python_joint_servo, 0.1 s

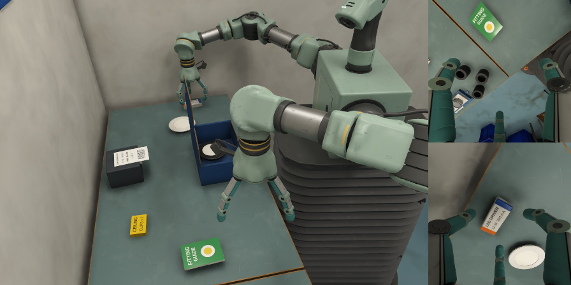R joints 104 52 -117 71 -104 94 58, 554 -446 52, -1 1 -100, -31 95 1, 93, tips 0 -55 147, 47 27 147, -47 27 146. L joints -7 122 23 125 -87 100 -80, 320 355 236, 0 0 -100, 0 -100 0, 142, tips 0 82 147, 71 -41 147, -71 -41 147. Torso joints 215. Base. Camera 347 885 796, 8 -80 -60, -100 -4 -7
right.servo_j([1.823, 0.915, -2.038, 1.235, -1.822, 1.646, 1.018])
right.gripper.move(0.093)
right.move_thumb(0.000, -0.055, 0.147)
right.move_index(0.047, 0.027, 0.147)
right.move_middle(-0.047, 0.027, 0.146)
left.servo_j([-0.116, 2.126, 0.405, 2.179, -1.514, 1.751, -1.388])
left.gripper.move(0.142)
left.move_thumb(0.000, 0.082, 0.147)
left.move_index(0.071, -0.041, 0.147)
left.move_middle(-0.071, -0.041, 0.147)
torso.move(0.215)
base.move(0.000, 0.000, 0.000)

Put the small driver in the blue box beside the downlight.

right.servo_j([1.819, 0.915, -2.037, 1.244, -1.828, 1.634, 1.033])
right.gripper.move(0.094)
right.move_index(0.048, 0.028, 0.147)
right.move_middle(-0.048, 0.028, 0.146)
